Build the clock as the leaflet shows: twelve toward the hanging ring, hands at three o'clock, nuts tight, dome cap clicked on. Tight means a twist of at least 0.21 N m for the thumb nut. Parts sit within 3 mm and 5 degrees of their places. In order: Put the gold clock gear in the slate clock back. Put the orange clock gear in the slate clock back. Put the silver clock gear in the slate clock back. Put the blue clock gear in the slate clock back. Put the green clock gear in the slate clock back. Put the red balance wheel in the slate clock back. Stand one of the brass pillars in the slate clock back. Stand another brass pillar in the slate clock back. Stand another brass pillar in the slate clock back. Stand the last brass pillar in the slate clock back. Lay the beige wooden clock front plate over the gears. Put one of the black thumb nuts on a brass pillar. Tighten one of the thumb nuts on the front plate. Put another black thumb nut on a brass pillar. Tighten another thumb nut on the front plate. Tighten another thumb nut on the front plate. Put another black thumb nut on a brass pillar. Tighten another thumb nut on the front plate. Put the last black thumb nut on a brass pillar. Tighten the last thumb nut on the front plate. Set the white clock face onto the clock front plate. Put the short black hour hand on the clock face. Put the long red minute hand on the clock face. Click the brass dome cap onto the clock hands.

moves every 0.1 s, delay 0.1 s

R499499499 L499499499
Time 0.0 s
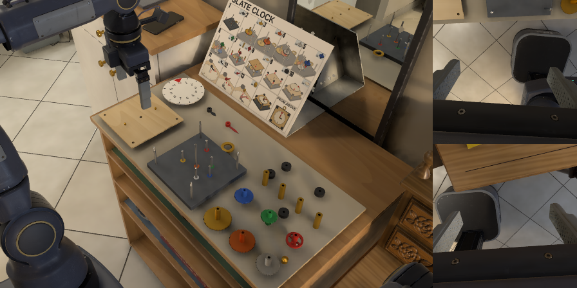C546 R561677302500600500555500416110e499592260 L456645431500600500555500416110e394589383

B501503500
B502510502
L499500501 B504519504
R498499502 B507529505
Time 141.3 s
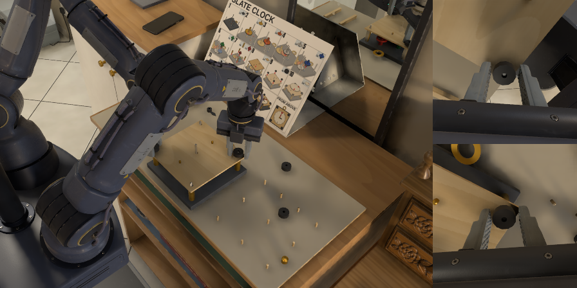C546 R517706442500600500599500485034e482603387 L460706446500600500476500403034e406602480

R499499500500442500500 L499499500500447500500
R499499500500442500500 L499499500500446500500
R499500499500442500500 L499499500500447500500
R499500500500442500500 L499499500499447500500
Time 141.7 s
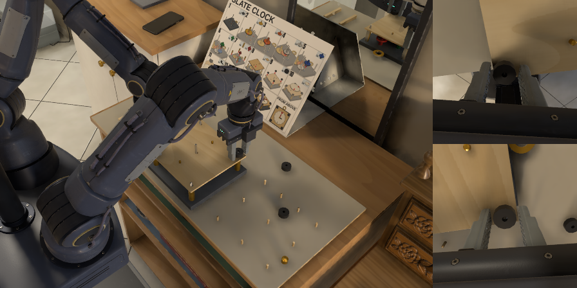C546 R517706442500600500574500567034e486606383 L460706446500600500555500416034e405598472

R499499500500442499500 L499500499499447500500
R499499500500442500500 L499500500500446500500e500495485
R499499499500442500500 L499499500500446500500
R499500500500443500500 L499499500500448500500
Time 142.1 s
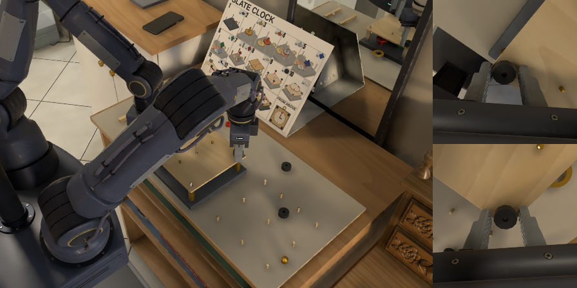C546 R517706442500600500495500600034e490609379 L460706446500600500599500483034e404596465

R499499500500456500500 L499500499500459500500
R499499500500469500466 L499500500500470500466
R499500500500484500500 L499499500500485500500
L498499500500495500500
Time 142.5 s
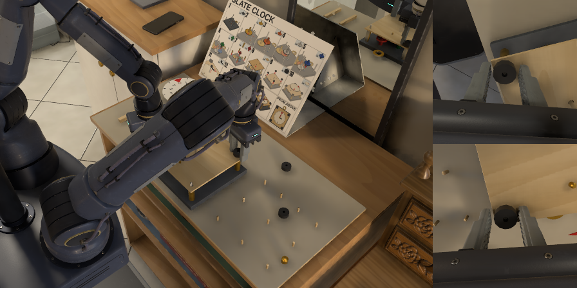C546 R517706442500600500440500580034e493611376 L460706446500600500593500538034e404594459

R499499500
hold
hold
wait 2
L499500500500523500500
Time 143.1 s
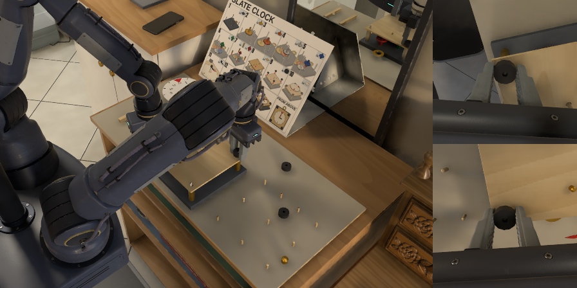C546 R517707442500600500439500579025e494612376 L460706446500600500592500539026e404594458

L499500500501545500500
L499500500500553499500
L499500500500553499500
L499500501500553499500e502507521
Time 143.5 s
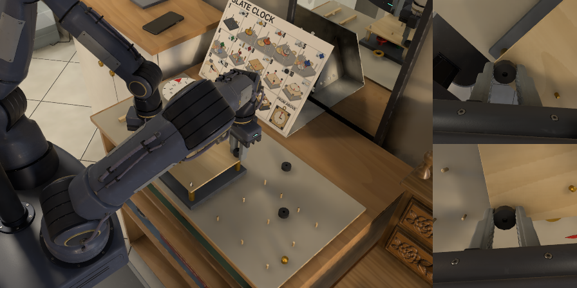C546 R517707442500600500439500579025e494612376 L460706446500600500597500477026e404595463

L500500500500553499500
L500500500500553499500
L500500500500553499500
L500500500500552499500
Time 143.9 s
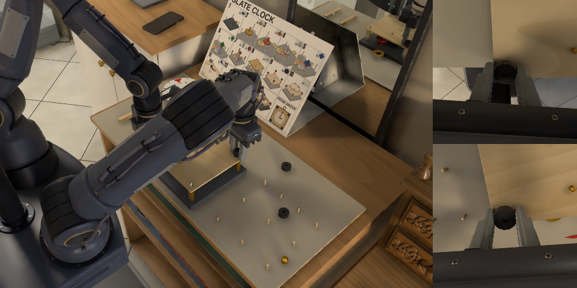C546 R517707442500600500439500579025e494612376 L460706446500600500550500413026e405598472

L501500500500553499500
L501500499500554499500
L501500499500553499500e504511519
L501500499500553499500
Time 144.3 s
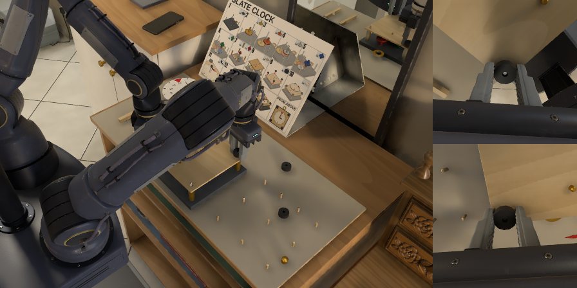C546 R517707442500600500439500579025e494612376 L460706446500600500472500404026e406601478

L501500499500554499500
L501500498500554499500
L500500498500553499500
L500500498500552499500
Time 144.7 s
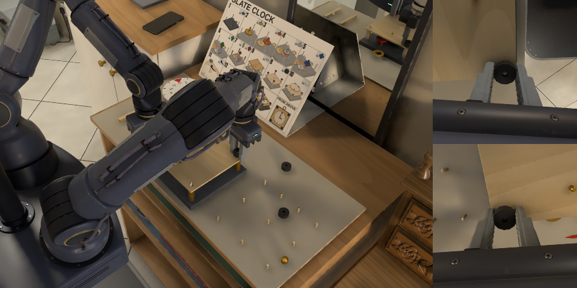C546 R517707442500600500439500579025e494612376 L460706446500600500411500455026e407606486

L500500498500553500500e504516517
L499500499500554500500
L499500499500550499500
L499500499500542499500
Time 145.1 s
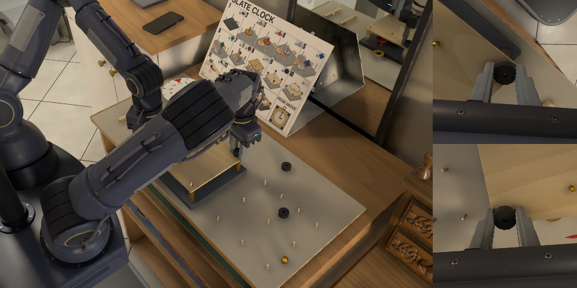C546 R517707442500600500439500579025e494612376 L460706446500600500405500532025e408612493

L499500499500531499514
L499500499500516500509
hold
hold
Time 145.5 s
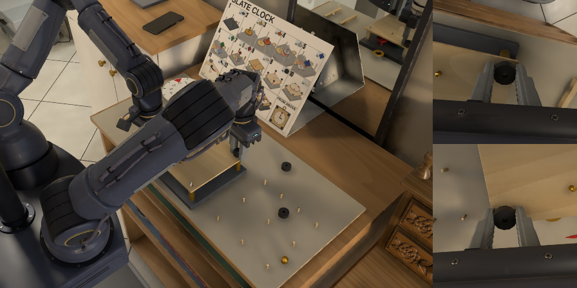C546 R517707442500600500439500579025e494612376 L460706446500600500424500565026e409615496

hold
hold
L499500499500497499500
L499499499500484500500
L499499500500470500500
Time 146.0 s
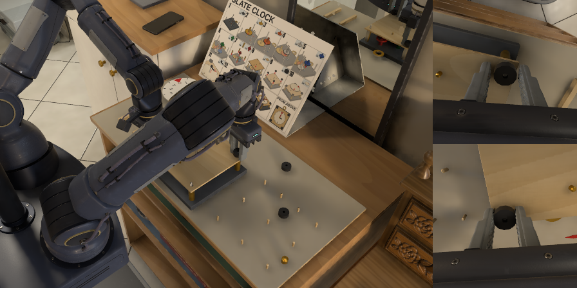C546 R517707442500600500439500579025e494612376 L460706446500600500423500564034e409615495

L500499500500463500500e499493494
L499499500500462500500
L499500500500467500500
L499500500500474500466
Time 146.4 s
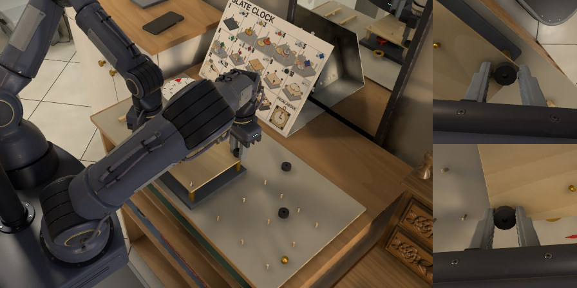C546 R517707442500600500439500579025e494612376 L460706446500600500402500518034e408611492

L499499500500485500500
hold
hold
hold
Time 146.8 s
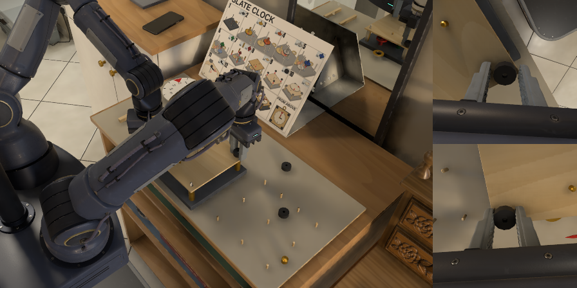C546 R517707442500600500439500579025e494612376 L460706446500600500400500493034e408609490

hold
hold
hold
R499499499500522500500
R499499499500545500500
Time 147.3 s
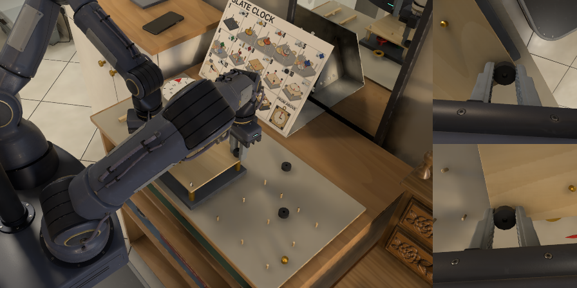C546 R517707442500600500443500582025e494612376 L460706446500600500400500493025e408609490

R499499499500554500500
R499499499500556500500
R499499499500554500500
R499499499500553499500
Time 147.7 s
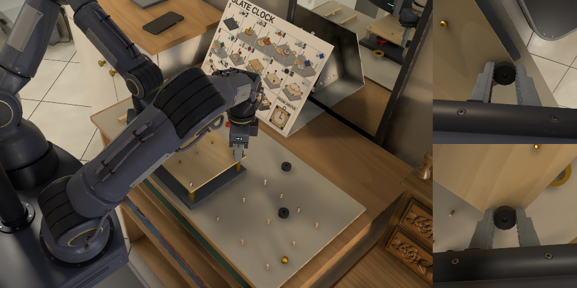C546 R517707442500600500519500598025e490609379 L460706446500600500400500493025e408609490

R499499499500554499500
R499499499500555500500
R499499499500554500500
R499499499500554500500
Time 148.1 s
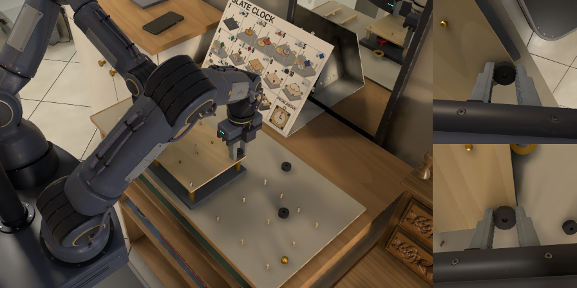C546 R517707442500600500585500552025e486606383 L460706446500600500400500493025e408609490

R499499499500555500500
R499499499500554500500
R499499499500554500500
R499499499500554500500
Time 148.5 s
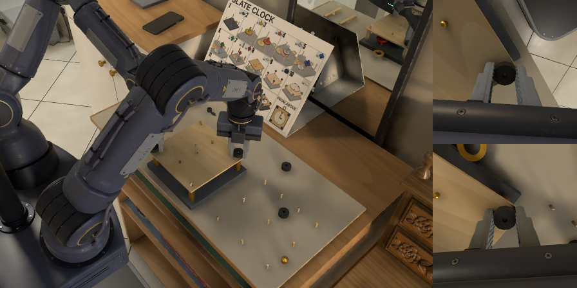C546 R517707442500600500596500473025e482603387 L460706446500600500400500493025e408609490

R499499499500555500500
R499499499500553500500e493498509
R499499499500554500500
R499499499500556500500
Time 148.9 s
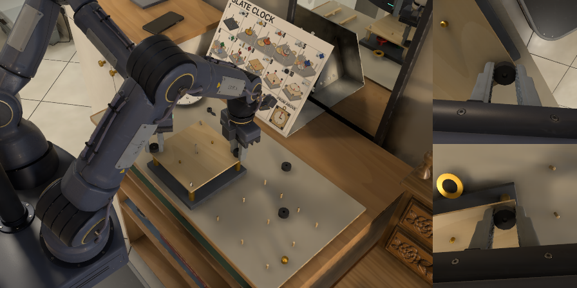C546 R517707442500600500546500411025e478602391 L460706446500600500400500493025e408609490

R499499499500554500500
R499499499500552500500 L499500499500503500500
R499499499500543500500 L499500499500521500500
R499499499500531500500 L499500499500538499500
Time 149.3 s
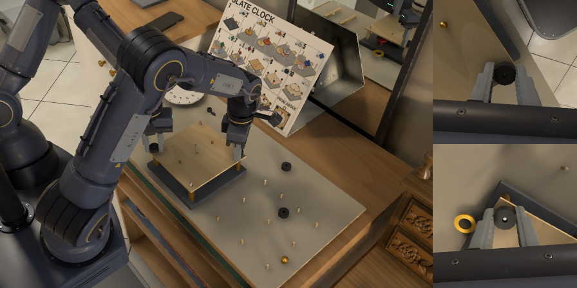C546 R517707442500600500469500405025e473600396 L460706446500600500400500499025e408610490

R499499499500524500500 L499500499500539499500
R499499499500521500500 L499500499500532500500
R499499499500520500500 L499500499500528500500
R499499499500520500500 L499500499500528499500
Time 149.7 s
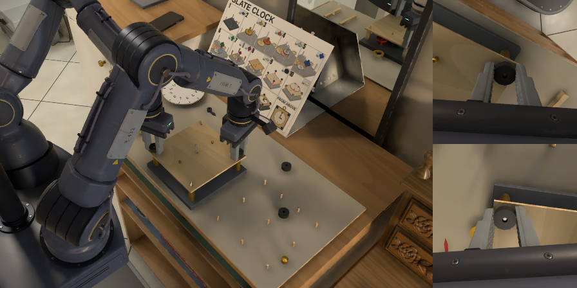C546 R517707442500600500438500421025e471600399 L460706446500600500413500549025e409613494

R499499499500520500500 L499500499500529499500e502511510
R499499499500518500500 L499500499500526500500
R499499499500511500500 L500500499500516500500
R499499499500505500500
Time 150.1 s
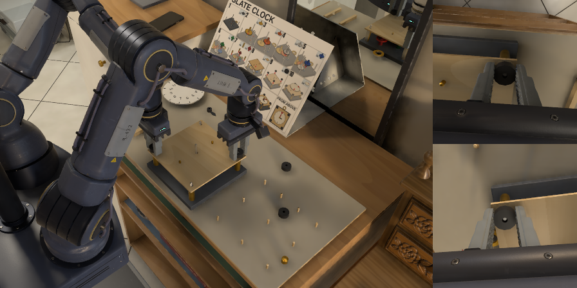C546 R517707442500600500420500439025e469600401 L460706446500600500438500578025e409617497

hold
hold
R499499499500502500514 L500500499500501500515
R499499499500501500513 L500500499500501500513
hold
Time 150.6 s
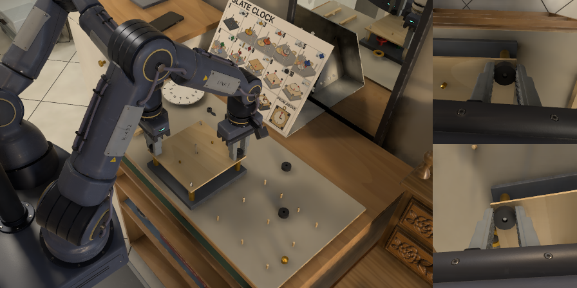C546 R517707442500600500419500441025e469600401 L460706446500600500439500580025e410617497

hold
L499499500
hold
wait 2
R500488500 L499487500
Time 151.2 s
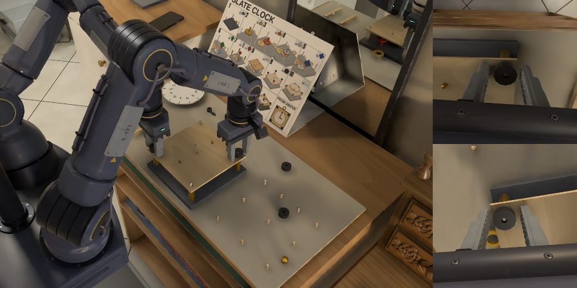C546 R517707442500600500419500442038e469600401 L460706446500600500440500580038e410617497

R502478500500498500506 L498477503500497499505
R510480501500486500500 L495480512500480500500
R520489502500471500500 L493488521499462500500
R528502502500461500500 L493494527499452500500
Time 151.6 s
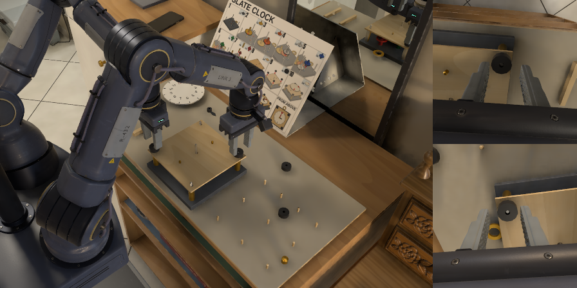C546 R519700442500600500425500434038e469599399 L459700448500600500430500571038e405613497

R533511502500454500500 L492496530500448500505
R534514502500452500500 L491497529500449501497e479488498
R535515502500451499500 L491497529500449501500e480490498
R535515503500452499500 L491498530500449500500e481490496
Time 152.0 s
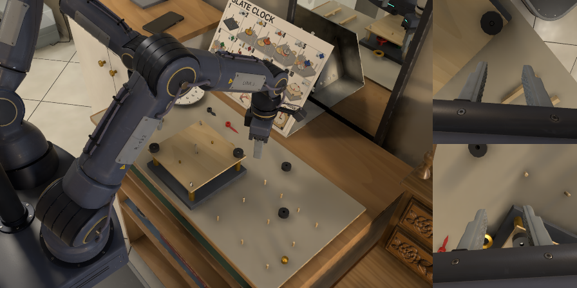C546 R533703443499600500481500402044e481606399 L456698461500600499400500504043e394606496

R534515503500453500500 L491497530500449500500
R529515502500457500500 L491497529500449500500
R524517501501463500500 L491497530500448500500
R514516501501479499500 L491497530500449500500
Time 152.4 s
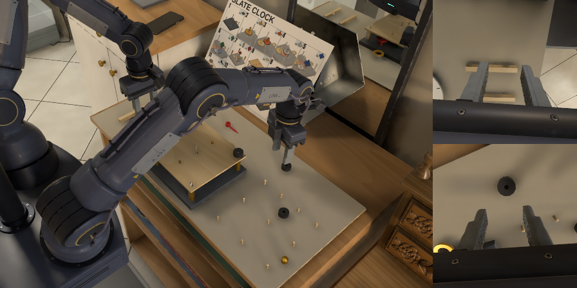C546 R548711444500600499549500413044e493619399 L452697474501600500427500431040e385602494

R505514500500493499500 L491497530500450501500
R500508500 L491497530500449500500
L491497529500449500500
R499499500 L491497528500451500500
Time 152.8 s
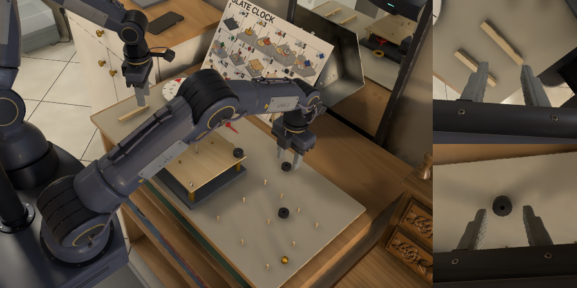C546 R552717445500600500565500424044e497624400 L449696488500600500496500400040e380598491

L492497526500456500500
L495498519500467500500
L496499511500479500500
L498499505500490500500
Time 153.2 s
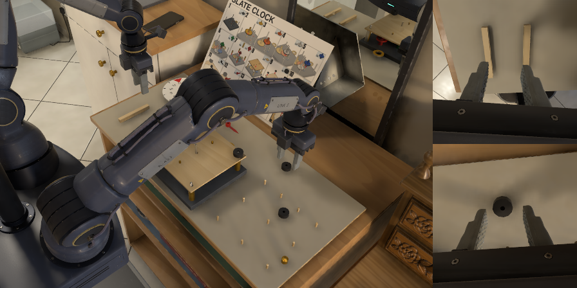C546 R552717445500600500565500424044e497624400 L446695499500600500558499418040e378597489

L499499501500497500500
hold
hold
hold
hold
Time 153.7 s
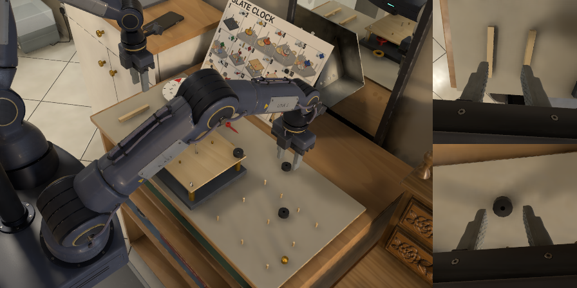C546 R552717445500600500565500424044e497624400 L446695500500600499565499424040e378597489

L500499499
hold
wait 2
R498507500
R498515501
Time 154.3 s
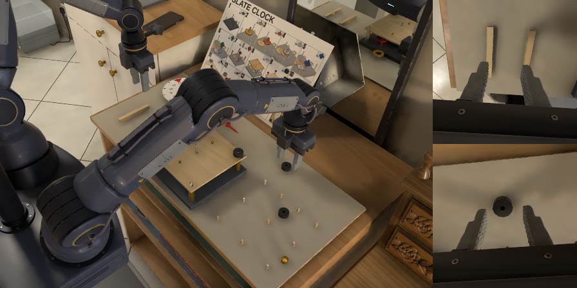C546 R552717445500600500565500424044e497624400 L446695500500600500565499424040e378597489

R499515501
R499511500
R499506499
R499502499
